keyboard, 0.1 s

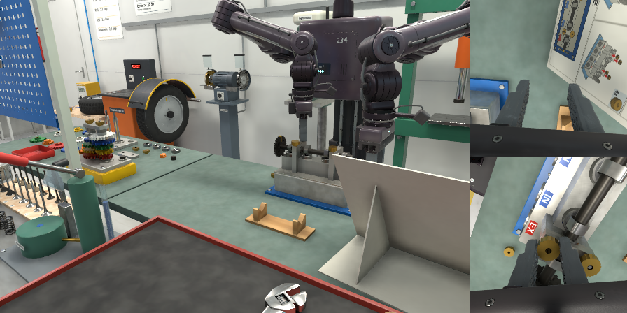R 204 313 1088, 0 100 0, -10 0 -100, 23. L 314 321 766, 0 100 0, -61 0 -79, 42. Base. Camera 1360, -2 32 95, 100 5 0

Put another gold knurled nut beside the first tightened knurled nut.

R> e12 x23
